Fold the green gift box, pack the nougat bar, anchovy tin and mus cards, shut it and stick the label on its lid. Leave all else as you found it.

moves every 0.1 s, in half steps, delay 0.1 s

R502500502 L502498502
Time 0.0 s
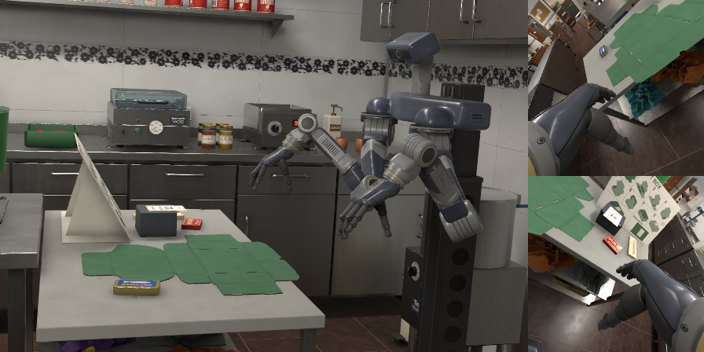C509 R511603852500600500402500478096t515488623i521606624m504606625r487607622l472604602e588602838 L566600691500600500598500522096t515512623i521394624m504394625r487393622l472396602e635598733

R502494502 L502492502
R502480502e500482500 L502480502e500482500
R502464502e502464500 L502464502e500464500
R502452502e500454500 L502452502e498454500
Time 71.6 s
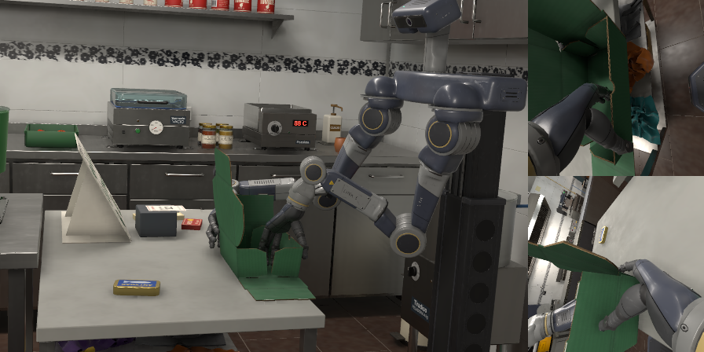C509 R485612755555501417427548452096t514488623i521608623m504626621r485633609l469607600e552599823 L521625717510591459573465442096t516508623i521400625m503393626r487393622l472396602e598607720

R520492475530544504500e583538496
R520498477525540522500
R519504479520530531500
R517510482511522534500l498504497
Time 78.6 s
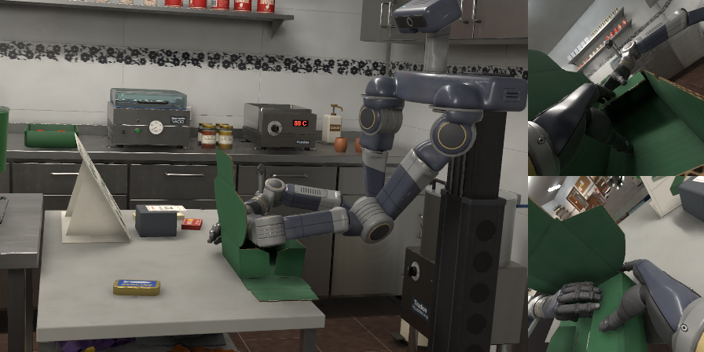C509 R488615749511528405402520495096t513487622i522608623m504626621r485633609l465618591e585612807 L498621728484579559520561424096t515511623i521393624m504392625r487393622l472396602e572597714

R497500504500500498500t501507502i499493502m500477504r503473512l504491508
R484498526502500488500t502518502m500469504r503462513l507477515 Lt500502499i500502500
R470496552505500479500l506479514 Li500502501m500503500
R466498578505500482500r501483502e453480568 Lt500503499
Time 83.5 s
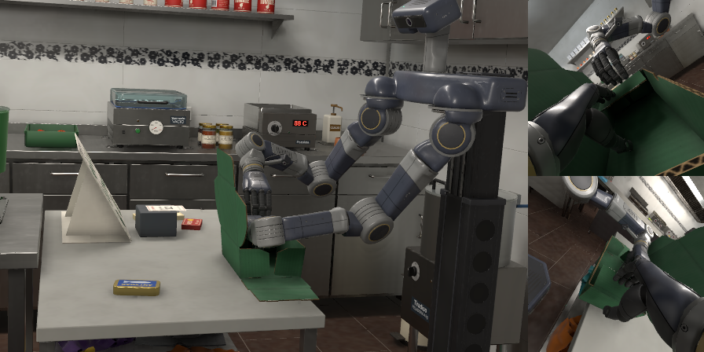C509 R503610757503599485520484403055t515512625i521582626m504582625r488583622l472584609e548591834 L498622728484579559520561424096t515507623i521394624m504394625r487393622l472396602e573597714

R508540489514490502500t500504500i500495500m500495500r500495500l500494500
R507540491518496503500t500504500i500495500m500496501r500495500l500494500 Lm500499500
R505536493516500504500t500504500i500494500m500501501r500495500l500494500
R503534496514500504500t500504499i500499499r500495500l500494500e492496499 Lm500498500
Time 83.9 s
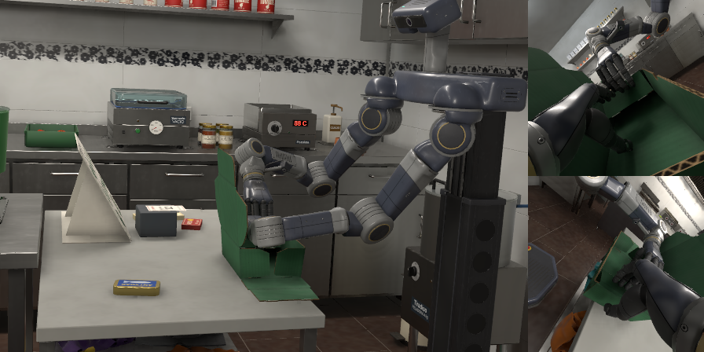C509 R504617755502600494526494404044t515517625i521576626m504577625r488577622l472576609e547591832 L498622728484579559520561423096t516506623i521394624m504396625r487393622l472396602e573597714

R502532498512500502500t499505500i500501500r500495500l500495500
R502528500510500503500t499505500i500501500r500494500l500495500
R502526500510500503500r500500499l500495500
R502522500510500501500t500505500r500501500l500495500
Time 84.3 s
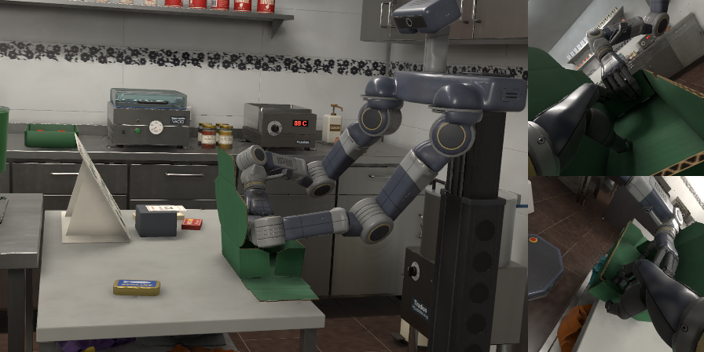C509 R505624755499600502526502403039t515523625i521576626m504578626r488571622l472570609e546591831 L498622728484579559520561423096t516506623i521394624m504394625r487393622l472396602e573597714

R500516502506500501500t500505500l500495500
R499508504t500505500l500495500
R499502506t500505500l500501500 Lt502502500
R499496506498500500500t500505500
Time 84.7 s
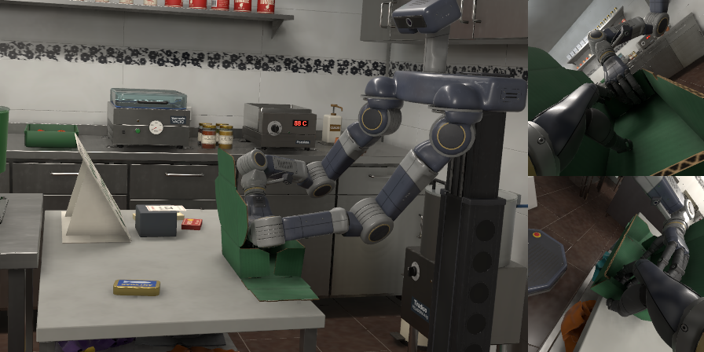C509 R504627756498600506526507404033t515529625i521576626m504578626r488572622l472564609e546591831 L498622728484579559520561423096t516506623i521394624m504394625r487393622l472396602e573597714

R499494506494502499500t500504499i500497500m500498500r500499500l500508500 Lt503503500
R501494504492502497500t502516494i500490498m500495499r500497499
R502492502490500497500t503528488i499483497m500491498r500495499
R502492500490500499500t504532485i499482495m500491497r500494499
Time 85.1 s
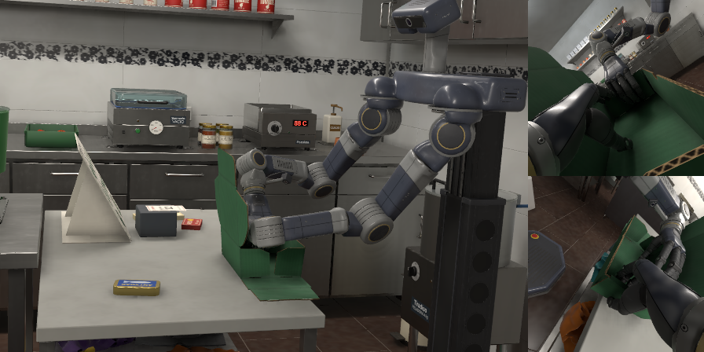C509 R504627757499600503526503403028t515532624i521574626m504576625r487573622l473571609e547592831 L498622728484579559520561423095t516505624i521394624m504394625r487393622l472396602e573597714

R502492498488500498500t503529486i499484496m500492498l500498500
R503492496486500498500i500484496r500496499 Lt501503499
R501490496486500496500t502526488i500484496r500495499
R501490496486500496500m501496500l500498500
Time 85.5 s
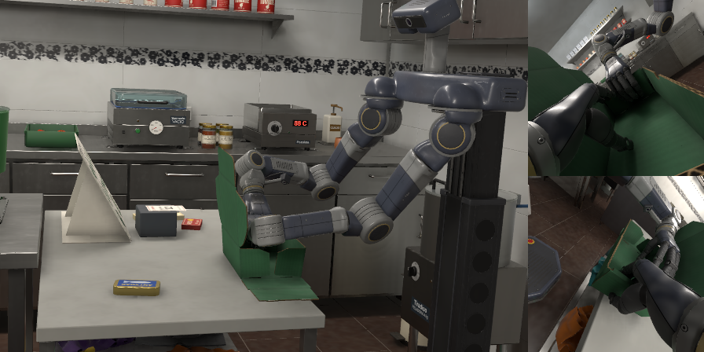C509 R504626758501600495526495403013t516540622i521567624m504568623r487568621l473571609e550594832 L497622728484579559520561423096t517506624i521394624m504394625r487393622l472396602e572597714

R501492494488500498500t502524489i499486496m501496499r501497499
R503492494488500498500i499487496m500496499r501497500l500498500 Lt500502500
Rt501523489i499487496m500496499r500497500l500498500
Rr500498500
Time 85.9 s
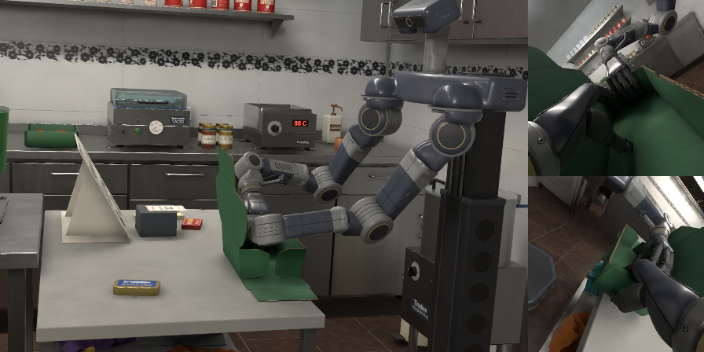C509 R504625758503599486525486404005t516544621i521563624m505564623r488565620l473569609e553595832 L497621728484580558520560423096t517507623i521394624m504394625r487393622l472396602e572597714

Rt501523489i500487495r500498500l500498500
Rt501524488i500486495m500496499r500497499 Lt500502499
hold
Rl500499500
Rt501524488
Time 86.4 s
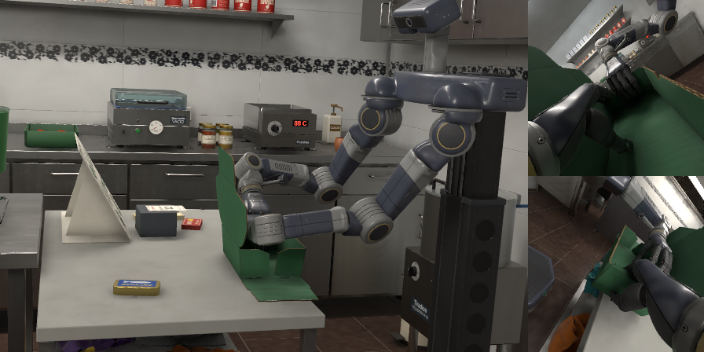C509 R504625758504599486525485404004t516544622i521562624m504563623r488563621l473567609e553596832 L498622728484580558520560423096t516507623i521394624m504394625r487393622l472396602e572597714

Rl500499500
Rl500499500
Lt499501500
Rl500499500
Rm500496498
Rt500523488r500497499
Ri499487495l500499500
Rt500523489
hold
Rr501496499
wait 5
Rt500522489
hold
hold
Rt499522489m500496498l500499500
Rr500496498 Lt499501500
hold
Rm501495498
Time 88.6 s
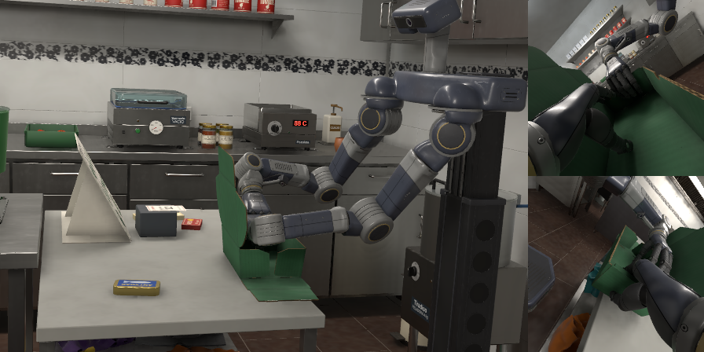C509 R504625758504599486525485404004t515543622i521562624m504563623r488563621l473565609e553595832 L498622728484580558520560423096t516507623i521394624m504394625r487393622l472396602e572597714

Rt499522490
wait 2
R503494494498500500500m500496498
Ri499488496
hold
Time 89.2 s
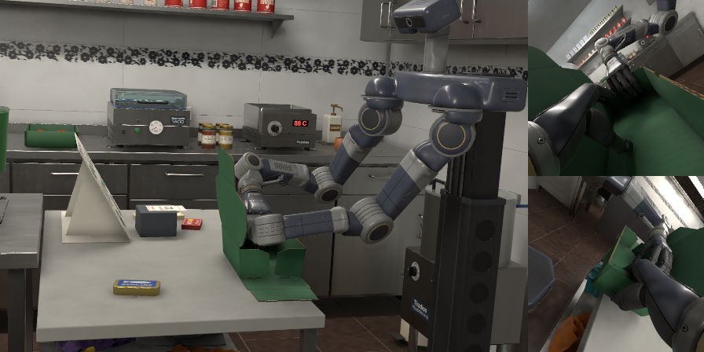C509 R504625758504599486525485404004t515543623i520562625m505563623r488563620l473565609e553595832 L498622728484580558520560423096t516507623i521394624m504394625r487393622l472396602e572597714

hold
hold
R501494492
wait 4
Rr501496498
hold
Rm500495497
Rt500522489
hold
Lt500501500
hold
R503500490506500503500t500512495i500494498m500498499r500498499
R506510489521500505500t500500501i500499500m500499500r500499500
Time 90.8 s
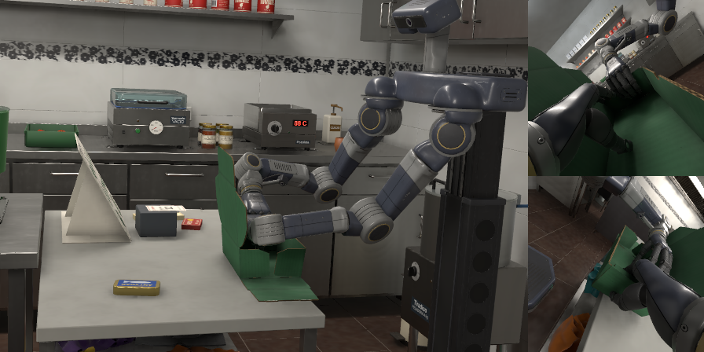C509 R504626758503599488525487404005t515543623i520562625m504562623r488562620l473565609e552595831 L498622728484580558520560423096t515507623i521394624m504394625r487393622l472396602e572597714

R506512485523502506500t500499500i500502500m500502500r500502500l500502500
R504508486514502504500t500498500i500503500m500503500r500504500l500504500e484488500
R503508490506500503500t500499499i500505500m500505500r500505500l500505500 Lt501501500
R503506494t500490499i500509500m500509501r500509501l500508500
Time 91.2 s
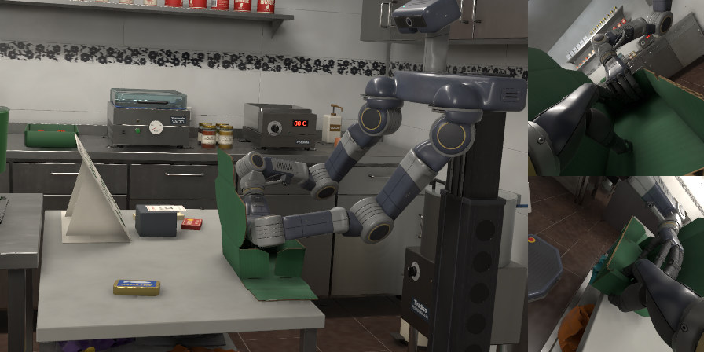C509 R504628756500600500525500403013t515537624i520564625m504565623r488566620l473568609e549593831 L498622728484579559520561423096t515507623i521395624m504394625r487393622l472396602e573597714

Rt500477499i500517501m500517502r500513502l500514500
Rt500468499i501518501m500518503r500519501l500514500
Rt500479500i501511501m500513502r499513501
Rt500492501m500504501r499506500l500506500
